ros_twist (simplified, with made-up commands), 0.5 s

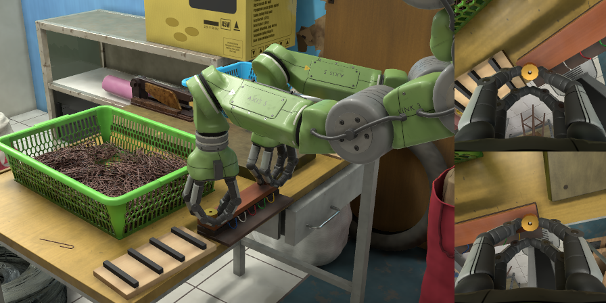R 454 -38 49, -1 0 -100, -26 -97 0, 21, tips 18 -18 146, 18 19 146, -18 6 141, -18 -6 141. L 466 161 50, 0 0 -100, -62 -79 0, 21, tips 18 18 147, 18 -20 147, -18 -6 143, -18 5 143. Base. Camera -127 933 621, 54 -74 -41, -81 -58 -1

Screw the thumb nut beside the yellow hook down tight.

right_twist: {linear: {x: 0.029, y: 0.023, z: 0.000}, angular: {x: -0.01, y: -0.01, z: -2.11}}
right_gripper: {position: 0.007}
right_thumb: {thumb_x: 0.000, thumb_y: 0.000, thumb_z: 0.000}
right_index: {index_x: 0.000, index_y: -0.002, index_z: 0.000}
right_middle: {middle_x: 0.000, middle_y: 0.000, middle_z: 0.000}
right_ring: {ring_x: 0.000, ring_y: 0.000, ring_z: 0.000}
left_twist: {linear: {x: 0.035, y: 0.010, z: 0.000}, angular: {x: 0.00, y: -0.01, z: -2.12}}
left_gripper: {position: 0.006}
left_thumb: {thumb_x: 0.000, thumb_y: 0.000, thumb_z: -0.002}
left_index: {index_x: 0.000, index_y: 0.000, index_z: 0.000}
left_middle: {middle_x: 0.000, middle_y: 0.000, middle_z: 0.000}
left_ring: {ring_x: 0.000, ring_y: 0.000, ring_z: 0.000}
cmd_vel: {linear: {x: 0.000, y: 0.000}, angular: {z: 0.000}}
